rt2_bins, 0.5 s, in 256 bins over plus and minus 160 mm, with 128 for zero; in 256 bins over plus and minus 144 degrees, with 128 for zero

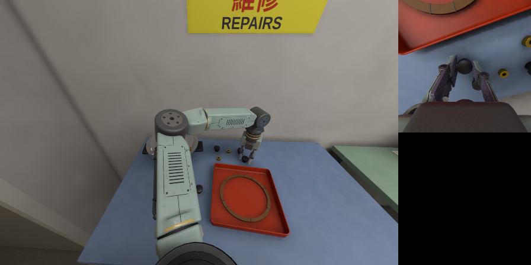R 700 -268 31, 0 0 -100, 49 87 0, 32. Base. Camera 242 -4 561, 79 -4 -61, -5 -100 0

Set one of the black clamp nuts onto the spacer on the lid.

0 128 128 161 128 128 132 207 128 128 128
